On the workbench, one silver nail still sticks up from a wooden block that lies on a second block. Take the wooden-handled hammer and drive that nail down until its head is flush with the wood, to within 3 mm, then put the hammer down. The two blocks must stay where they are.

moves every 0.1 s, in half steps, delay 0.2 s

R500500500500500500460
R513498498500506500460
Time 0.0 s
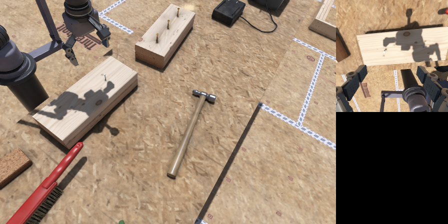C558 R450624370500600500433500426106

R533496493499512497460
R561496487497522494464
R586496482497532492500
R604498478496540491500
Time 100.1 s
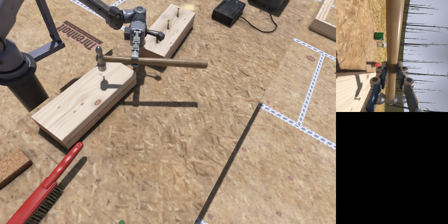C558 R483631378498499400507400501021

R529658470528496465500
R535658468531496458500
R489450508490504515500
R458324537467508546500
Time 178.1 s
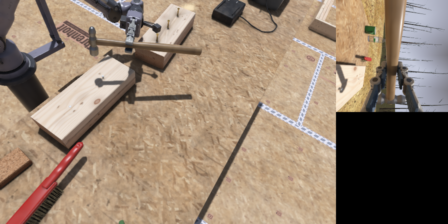C558 R479626383495494400508400506021

R500496500498500504500
R464334547474506545500
R466348543478504538500
R493466510496502507500
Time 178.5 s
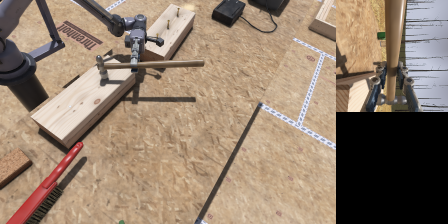C558 R480630381495495400504400505022

R528630465522496462500
R540696446532494442500
R504520493503500495500
R467338546476506546500
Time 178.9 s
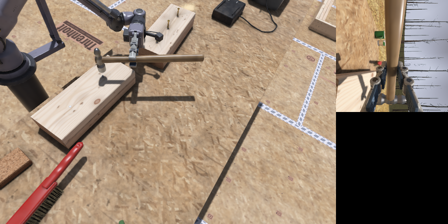C558 R484646377497505400488401496026

R465338545476504542500
R489450512492502511500
R523616469519496465500
R541704447534492439500
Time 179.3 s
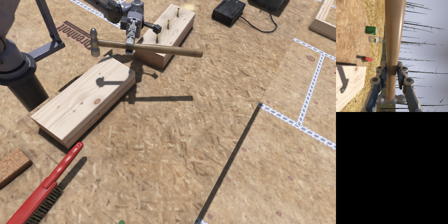C558 R479624383495493400510401507021

R509546487507498488500
R469350542477506544500
R463330548475506543500
R484432517491504518500
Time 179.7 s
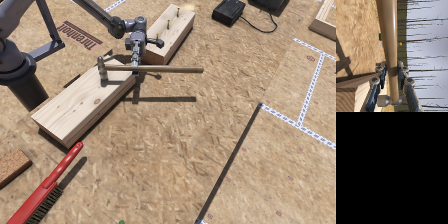C558 R481632381496496400502400504022

R519600472518498471500
R544714442538492436500
R528596465520494463500
R496412512500500509500
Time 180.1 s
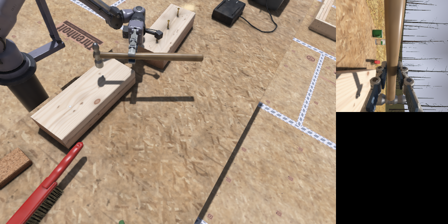C558 R484645377498504400487401496026

R487376525493500517500
R493444510496500507500
hold
R500496500
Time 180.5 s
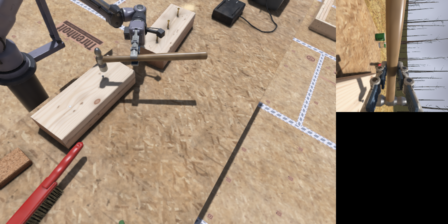C558 R483632378498503400493400497021

R497492501496500503500
R483462511485504524500
R471444516477508540500
R497562485502502501500
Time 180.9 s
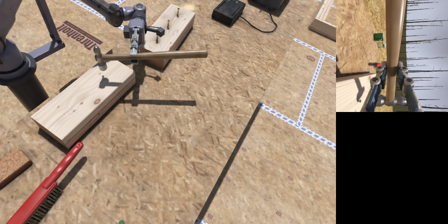C558 R482630379497501400495400499021

R530700443531494449500
R515588472513498475500
R475374534480506539500
R468326553472506549500
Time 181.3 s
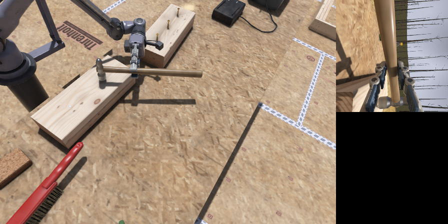C558 R483645374497503400492400497024

R482412526
R516574479512496477500
R541714440537492438500
R519612467519498469500
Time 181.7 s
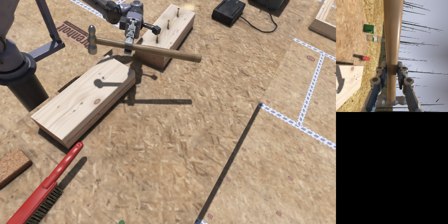C558 R480630379496495400505400504021

R476386533480506534500
R468322553470506549500
R480398530483504527500
R510556485508498484500
